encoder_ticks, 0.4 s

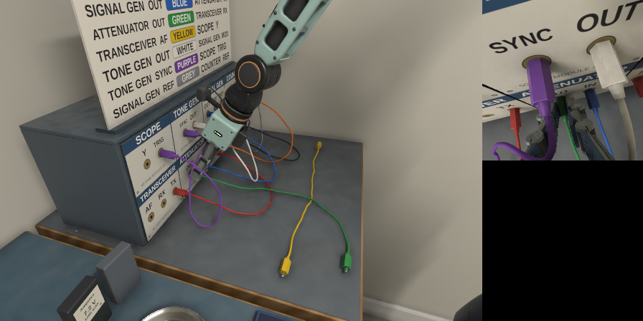R joints 3 49 11 99 -3 2 -13, 676 89 69, 50 16 -85, 31 -95 1, 14. Torso joints 445. Camera 235 477 440, 54 -67 -51, -79 -62 -3
2084,2602,2172,3176,2011,2073,1896,14,445

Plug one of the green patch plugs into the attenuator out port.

2086,2598,2173,3183,2011,2071,1896,29,445
